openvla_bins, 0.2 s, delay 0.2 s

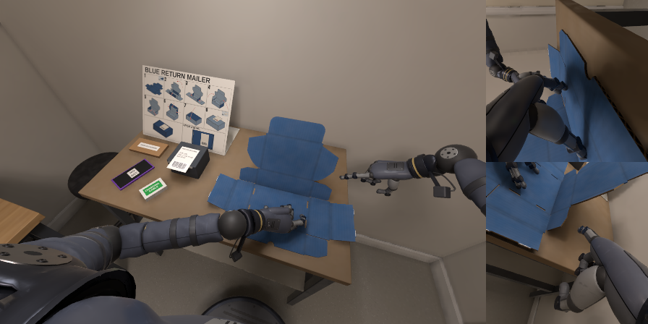R 425 94 653, 0 66 75, -88 -36 31, 55, tips 17 24 106, 26 143 97, 6 43 74, -10 40 66, -22 40 59. L 132 172 647, 33 -13 93, -93 -23 30, 96, tips 14 11 123, 24 -104 125, 6 -107 125, -10 -40 66, -21 -39 60. Base. Head 17 49. Camera 614, 0 -66 -75

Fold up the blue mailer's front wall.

124 136 113 127 133 132 95 128 128 128 120 90 145 128 128 128 128 128 128 128 128 128 127 120 119 127 127 127 214 128 128 128 128 128 128 128 128 128 128 128 128 128 128 128 128 128 128 128 128
